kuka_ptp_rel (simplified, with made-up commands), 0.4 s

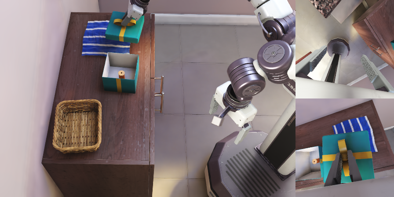R joints 0 116 -32 92 -33 5 -47, 412 -705 958, 41 -29 -87, -57 -82 0, 17. L joints 153 -7 -134 95 -27 58 -159, 444 -44 1130, 0 0 -100, 0 -100 0, 104. Torso joints 674. Camera 883 216 1975, -30 -45 -84, -84 54 1

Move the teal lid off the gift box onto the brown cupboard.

R: PTP_REL {A1 -0.36, A2 -1.15, A3 -0.41, A4 -0.05, A5 0.82, A6 -1.17, A7 -0.59}
R: GRIP(10.8)
L: PTP_REL {A1 -0.01, A2 -0.05, A3 0.01, A4 -0.06, A5 -0.01, A6 0.04, A7 0.01}
